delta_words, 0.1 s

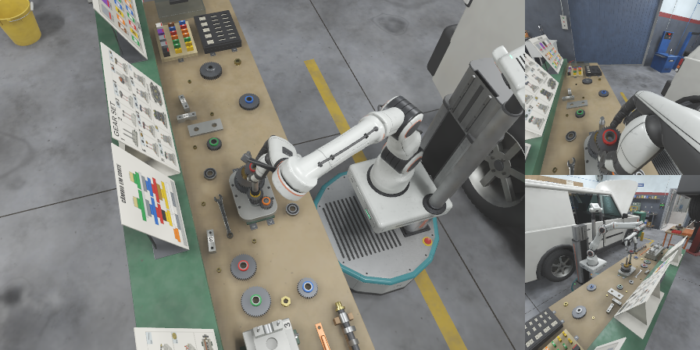R -11 999 639, -45 88 14, 31 0 95, 34, tips 23 28 177, 21 103 178, 9 64 89, -14 61 80, -31 60 72. Base. Camera 2060, 1 85 52, 100 -1 0

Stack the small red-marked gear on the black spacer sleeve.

R right 1 down 10 close 15t502521496i502479496m500500500r500500500l501500500 B500500500
